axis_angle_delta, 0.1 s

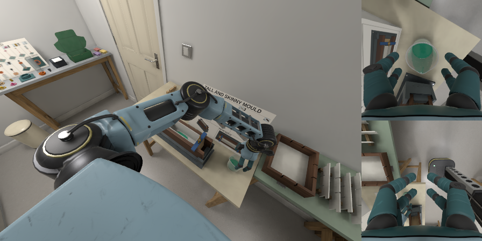R 347 -341 1176, 0 0 -100, -100 1 0, 20, tips 19 -18 131, 19 18 131, -19 18 131, -19 -18 131. L 485 -40 975, 1 1 -100, -92 -40 -1, 86, tips 18 51 131, 19 -51 131, -19 -51 131, -19 51 131. Base. Head 39 51. Camera 113 46 1571, 49 40 -78, 63 -78 0

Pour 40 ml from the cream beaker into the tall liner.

right position: 0.0 0.0 0.0; rotation: -0.96 -0.28 -0.02 0.1; gripper: 2.0; thumb: 0.0 0.1 0.0; index: 0.0 0.0 0.0; middle: 0.0 0.1 0.0; ring: 0.0 0.0 0.0
left position: 0.0 0.0 5.4; rotation: 0.46 0.88 0.11 0.4; gripper: 8.7; thumb: 0.0 0.0 0.0; index: 0.0 0.0 0.0; middle: 0.0 0.0 0.0; ring: 0.0 0.0 0.0
base: 0.0 0.0 0.0
